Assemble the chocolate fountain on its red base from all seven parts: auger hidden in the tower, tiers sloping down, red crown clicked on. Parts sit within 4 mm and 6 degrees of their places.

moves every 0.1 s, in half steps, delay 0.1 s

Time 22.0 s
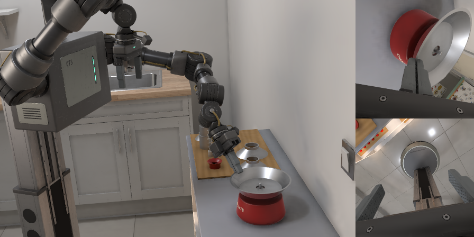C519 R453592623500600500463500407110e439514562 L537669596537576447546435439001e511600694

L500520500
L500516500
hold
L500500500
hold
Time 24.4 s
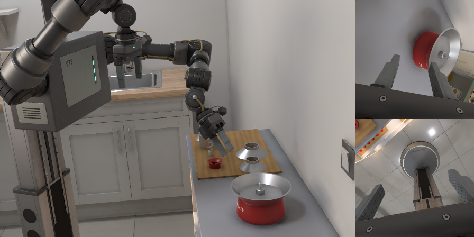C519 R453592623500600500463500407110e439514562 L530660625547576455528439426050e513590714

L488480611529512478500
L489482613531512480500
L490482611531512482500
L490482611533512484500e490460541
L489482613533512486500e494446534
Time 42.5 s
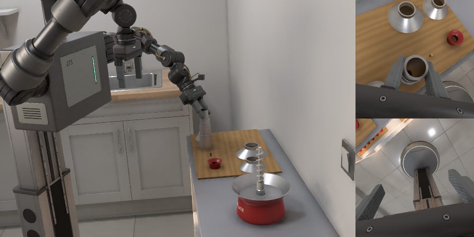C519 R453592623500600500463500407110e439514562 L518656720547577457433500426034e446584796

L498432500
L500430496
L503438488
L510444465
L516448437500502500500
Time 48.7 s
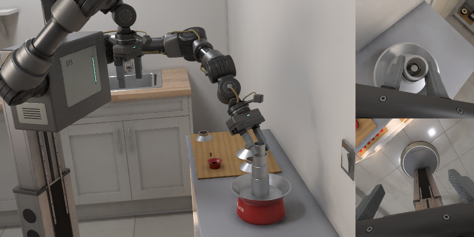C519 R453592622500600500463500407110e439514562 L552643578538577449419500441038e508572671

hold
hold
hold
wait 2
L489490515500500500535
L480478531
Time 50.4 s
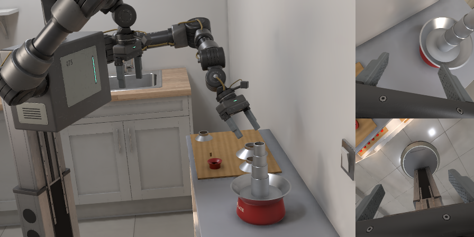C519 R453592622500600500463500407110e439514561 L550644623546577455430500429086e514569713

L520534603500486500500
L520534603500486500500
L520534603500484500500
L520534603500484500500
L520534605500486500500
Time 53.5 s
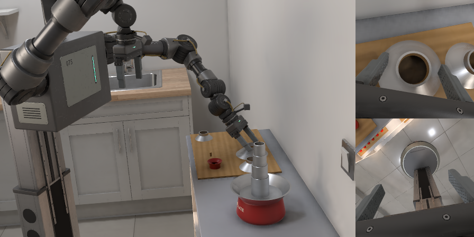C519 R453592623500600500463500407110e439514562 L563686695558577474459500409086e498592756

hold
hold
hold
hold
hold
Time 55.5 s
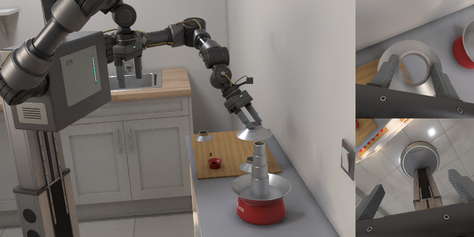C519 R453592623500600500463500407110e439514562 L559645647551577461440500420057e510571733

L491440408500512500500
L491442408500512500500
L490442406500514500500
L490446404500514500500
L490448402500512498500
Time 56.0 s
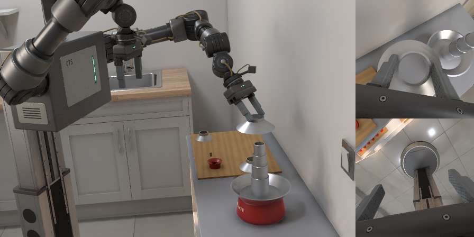C519 R453592623500600500463500407110e439514562 L556630622546577456431500428057e513561714

L490454396500514498500
L488464397500514500500e491480410
L488474397498514500500e487484413
L490486398498512500500
L491500408500510500500
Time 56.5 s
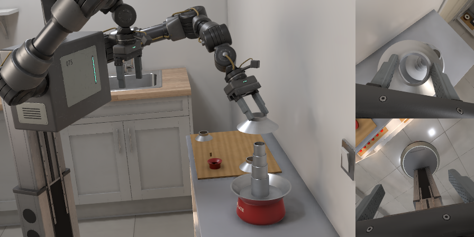C519 R453592622500600500463500407110e439514562 L553620592540577450422500438057e510556685

L492512424500506498500
L495516446
L498514466
L499510482
L500504496500502500500
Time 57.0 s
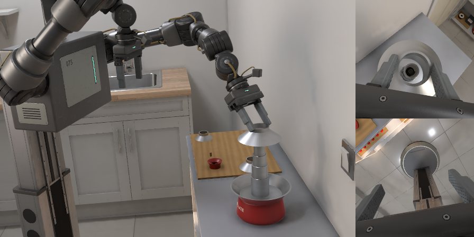C519 R453592622500600500463500407110e439514562 L552624578539577449420500440057e507559672

hold
hold
hold
L498512500
L496530500500498500500
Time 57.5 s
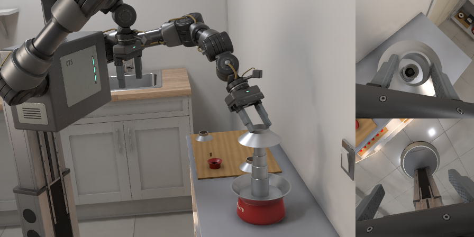C519 R453592623500600500463500407110e439514562 L552624578538577448419500441057e507559672

L498550500
L498562500
L500568500
L500570502
L498560500
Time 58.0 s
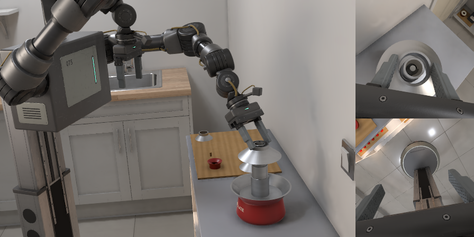C519 R453592623500600500463500407110e439514562 L552639578538577449420500440057e508568671

L498546500
L498532500
L500522500
L500518502
L500516502
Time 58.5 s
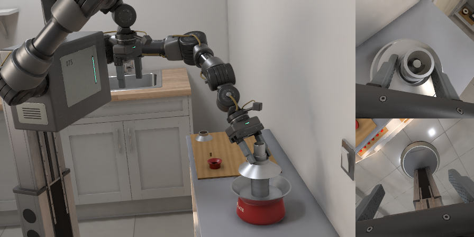C519 R453592622500600500463500407110e439514562 L552649578539577449420500440057e508576670

hold
hold
hold
hold
L498512500
L500526500
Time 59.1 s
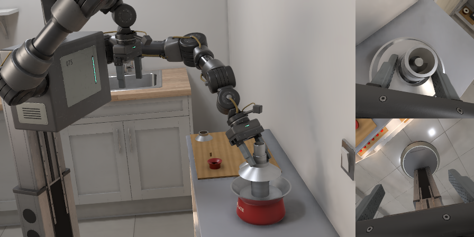C519 R453592623500600500463500407110e439514562 L552652578539577449420500440057e508578670

L500534500
L500534500
L500528500
L498518500
L498510500
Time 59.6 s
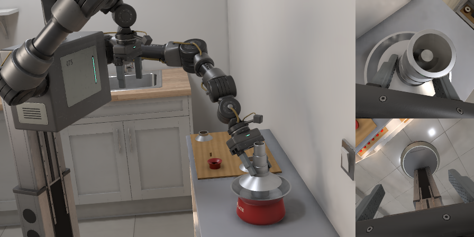C519 R453592622500600500463500407110e439514562 L552660578539577449420500440057e507583669

hold
hold
L500500500500500500517
hold
hold
hold
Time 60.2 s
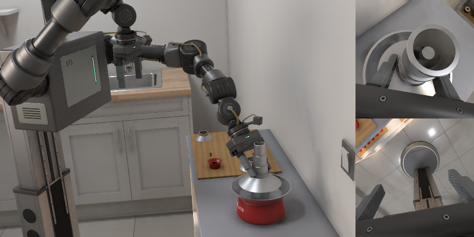C519 R453592623500600500463500407110e439514562 L552660578538577449420500440066e507584669

hold
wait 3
L489488515500500500505
L480478531
L475472558500498500500
L475476578500496502500e525468579
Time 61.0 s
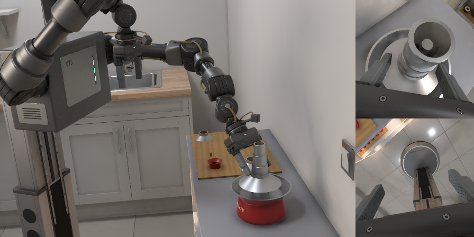C519 R453592622500600501463500407110e439514562 L549657582539577449420500440079e510580677

L484482597500494502500e523470591
L494496607500492500500e520484597
L506508608500490500500e512498597
L514518609500490500500e508504596
L518524607500490500500e503508592
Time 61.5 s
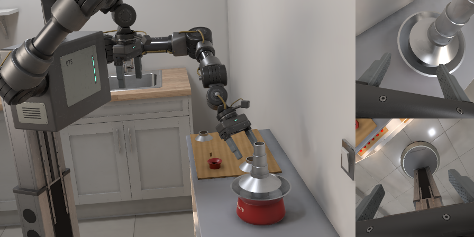C519 R453592623500600500463500407110e439514562 L547655609542576451425500434079e515576703

L522524605500488500500
L524524605500488502500
L522528605500488502500
L524528603500488500500
L522530599500488500500e482514573
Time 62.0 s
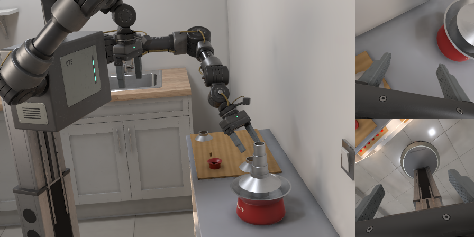C519 R453592623500600500463500407110e439514561 L553662637547577456432499427079e512580726

L522532597502490500500e482510567
L521534587500490500500e481512557
L516538573500492500500e482520543
L511538553500494498500
L506534534
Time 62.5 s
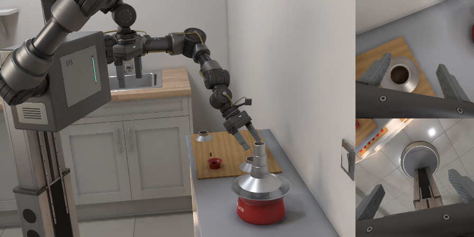C519 R453592623500600500463500407110e439514562 L559672660551577461439500421079e508585740

L503524514500498500500
L502514504
hold
hold
hold
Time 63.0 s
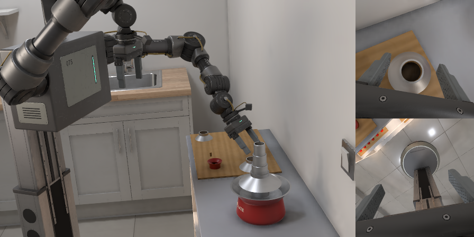C519 R453592622500600500463500407110e439514562 L559676663551577461440500420079e507587740

L498514500
L498530498
L498540498
L500542500
L500536500
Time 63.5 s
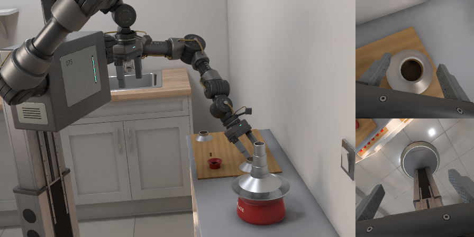C519 R453592623500600500463500407110e439514562 L559683663551577461440500420079e507592738

L498524500
L498510500
hold
hold
L500500500500500500460
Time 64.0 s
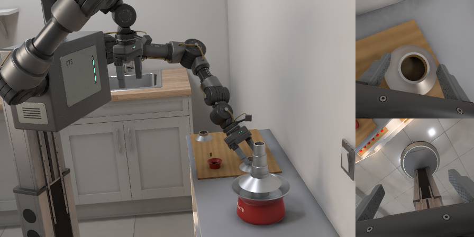C519 R453592623500600500463500407110e439514562 L559687663551577461440500420079e507594738

hold
L500500500
hold
hold
hold
L500488498
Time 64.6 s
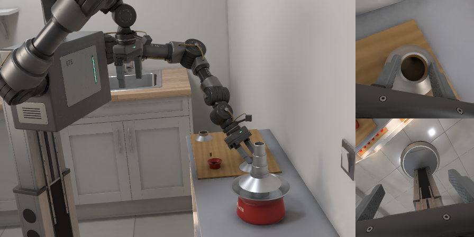C519 R453592623500600500463500407110e439514562 L559688663551577461440500420050e507594738

L500470498
L500448492
L497426482502502500500e506450504
L496412464502504500500e511442489
L495410446500506500500e513446475
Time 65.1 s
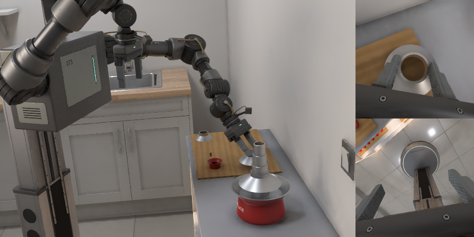C519 R453592623500600500463500407110e439514562 L559677662551577461439500420049e508588739

L494414432500506500500e516452465
L496418424500508500500e517452453
L493426422500508500500e517454445
L493426418500508500500
L491430418500510500500
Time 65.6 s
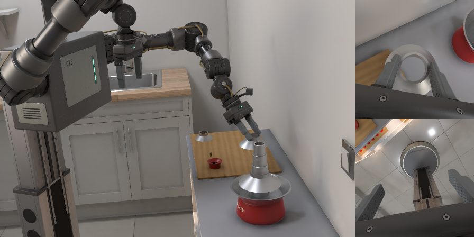C519 R453592623500600500463500407110e439514562 L558655644549576458435500424049e511574729

L493428416500510500500
L493430416500508500500
L493430416500508500500
L493432414500510500500
L493434412500510500500e496458424
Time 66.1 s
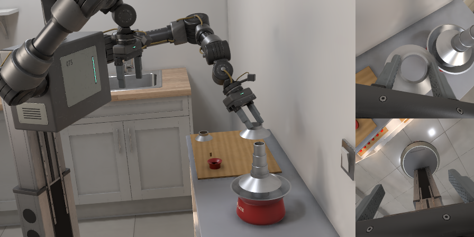C519 R453592623500600500463500407110e439514562 L555634619545577454428500431049e513561708

L491440410500510500500e491460422
L490446406500510500500
L492464404500510500500
L492484402500510498500
L493502412498508498500
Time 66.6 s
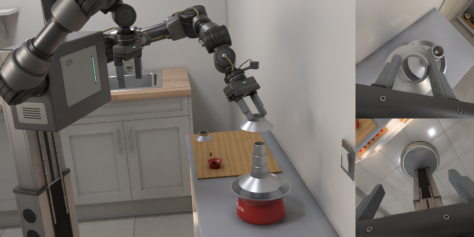C519 R453592623500600500463500407110e439514562 L553621594540577450422500438049e510555685

L494512426
L495516446498502500500
L496516466
L499512482
hold
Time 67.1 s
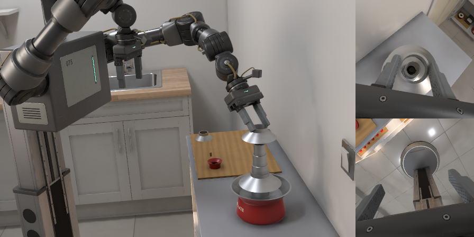C519 R453592622500600500463500407110e439514562 L552625579538577448420500441049e507560672

hold
hold
L498512502
L498526502502500500500
L500544502
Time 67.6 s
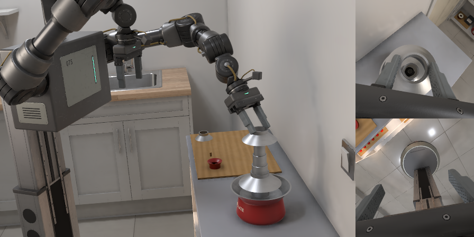C519 R453592623500600500463500407110e439514562 L552626578538576448420500440049e507560672

L500552500
L500552500
L500542500
L498530500
L498520500
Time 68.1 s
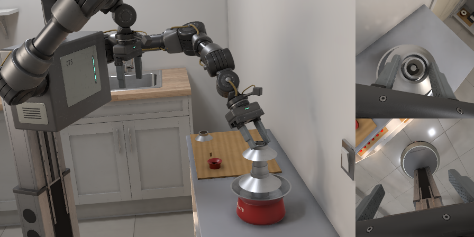C519 R453592622500600500463500407110e439514562 L552639578538577449420500440049e508569671

L498514500
L500514500
L500510502
hold
hold
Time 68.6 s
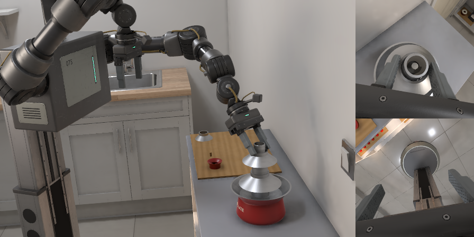C519 R453592622500600500463500407110e439514562 L552643578538577449420500440049e508571671

hold
L500516500
L500532500
L498538500
L500530500
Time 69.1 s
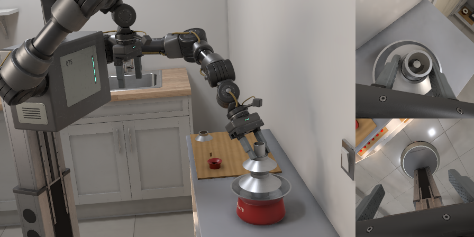C519 R453592622500600500463500407110e439514562 L552648578538577449420500440049e508575671

L500516500
hold
hold
L498500500500500500518
hold
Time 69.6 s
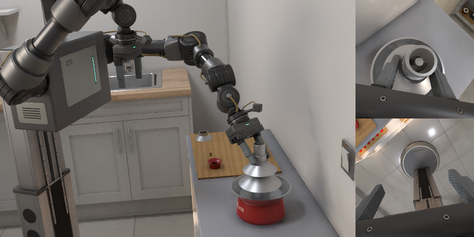C519 R453592623500600500463500407110e439514562 L552650579538577449420500440049e508576670

hold
hold
hold
hold
L491488515500500500505
L480478531e512472537
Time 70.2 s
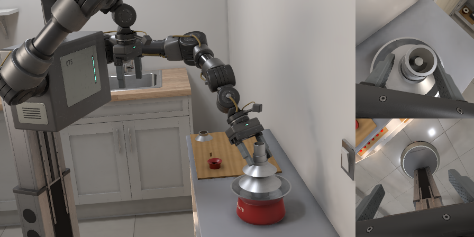C519 R453592622500600500463500407110e439514562 L551650579538577449420500440067e509575672

L467472556e518460563
L461472578500498500500
L461480594500496500500
L466492604500494500500
L472502608500494500500
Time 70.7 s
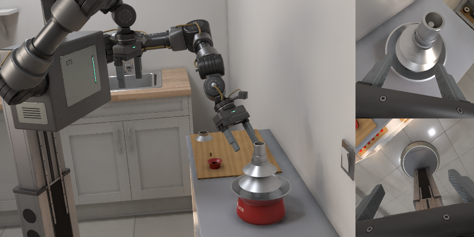C519 R453592623500600500463500407110e439514561 L543644598540576449421501439072e513568688

L476510608500494502500
L478516609500494502500
L480520609500492500500e494502597
L480522611502492500500e488504597
L482520609502492500500e484514597
